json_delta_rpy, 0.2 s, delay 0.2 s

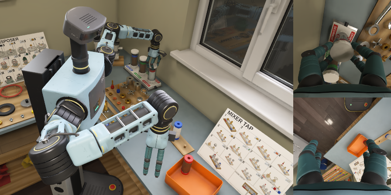R 401 -265 402, 0 0 -100, 0 100 0, 112, tips 19 -66 131, 19 66 131, -19 66 131, -19 -66 131. L 271 681 170, 0 0 -100, -42 -91 0, 41, tips 19 28 130, 19 -30 131, -19 -30 131, -19 28 130. Base. Camera 411 -782 1061, -8 77 -63, 98 17 8

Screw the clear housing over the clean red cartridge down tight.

{"left": {"position": {"x": -0.4, "y": -0.7, "z": -0.2}, "rotation": {"roll": 0.2, "pitch": 0.3, "yaw": -21.8}, "grip": 0.24}}
